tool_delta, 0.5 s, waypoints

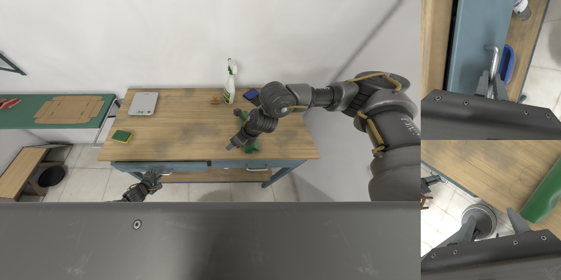R 107 550 317, -28 95 16, 70 9 71, 70. L -292 814 257, 26 65 71, 0 74 -67, 12. Base. Head 0 59. Camera 1572, 0 86 52, 100 0 0

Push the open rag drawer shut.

R500500500 L498496506500500500488 B500500500
